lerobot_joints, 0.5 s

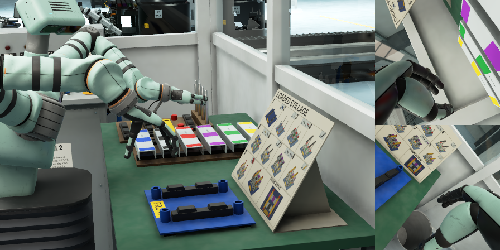R joints 78 147 -66 131 132 -55 21, 334 -445 245, -1 0 -100, 100 0 -1, 81, tips 13 -10 103, 18 89 104, 3 90 105. L joints 111 91 -123 126 0 -58 70, 579 346 167, 77 54 -34, -61 78 -14, 28, tips 12 -19 105, 18 -59 105, 4 -59 106. Torso joints 190. Base. Camera 227 -1733 648, 14 96 -26, 99 -15 -3
{"right_j1.pos": 77.5, "right_j2.pos": 146.9, "right_j3.pos": -65.6, "right_j4.pos": 130.8, "right_j5.pos": 132.4, "right_j6.pos": -54.7, "right_j7.pos": 21.3, "right_grip.pos": 100, "right_thumb_x.pos": 12.6, "right_thumb_y.pos": -10.4, "right_thumb_z.pos": 103.3, "right_index_x.pos": 17.8, "right_index_y.pos": 89.0, "right_index_z.pos": 104.3, "right_middle_x.pos": 3.4, "right_middle_y.pos": 89.6, "right_middle_z.pos": 105.3, "left_j1.pos": 111.0, "left_j2.pos": 91.4, "left_j3.pos": -123.0, "left_j4.pos": 125.6, "left_j5.pos": -0.5, "left_j6.pos": -58.2, "left_j7.pos": 70.1, "left_grip.pos": 35, "left_thumb_x.pos": 12.4, "left_thumb_y.pos": -18.9, "left_thumb_z.pos": 104.6, "left_index_x.pos": 17.7, "left_index_y.pos": -59.3, "left_index_z.pos": 104.8, "left_middle_x.pos": 3.5, "left_middle_y.pos": -59.4, "left_middle_z.pos": 105.6, "t1.pos": 190.4, "forward.pos": 0.0, "left.pos": 0.0, "turn_left.pos": 0.0}

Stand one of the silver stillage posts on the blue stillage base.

{"right_j1.pos": 77.4, "right_j2.pos": 146.8, "right_j3.pos": -65.6, "right_j4.pos": 130.8, "right_j5.pos": 132.1, "right_j6.pos": -54.6, "right_j7.pos": 21.5, "right_grip.pos": 100, "right_thumb_x.pos": 12.6, "right_thumb_y.pos": -10.3, "right_thumb_z.pos": 103.3, "right_index_x.pos": 17.8, "right_index_y.pos": 89.0, "right_index_z.pos": 104.3, "right_middle_x.pos": 3.4, "right_middle_y.pos": 89.6, "right_middle_z.pos": 105.3, "left_j1.pos": 96.0, "left_j2.pos": 95.1, "left_j3.pos": -121.2, "left_j4.pos": 108.6, "left_j5.pos": -37.1, "left_j6.pos": -48.5, "left_j7.pos": 81.4, "left_grip.pos": 35, "left_thumb_x.pos": 12.3, "left_thumb_y.pos": -18.7, "left_thumb_z.pos": 104.6, "left_index_x.pos": 17.7, "left_index_y.pos": -59.4, "left_index_z.pos": 104.8, "left_middle_x.pos": 3.5, "left_middle_y.pos": -59.4, "left_middle_z.pos": 105.6, "t1.pos": 191.1, "forward.pos": 0.0, "left.pos": 0.0, "turn_left.pos": 0.0}
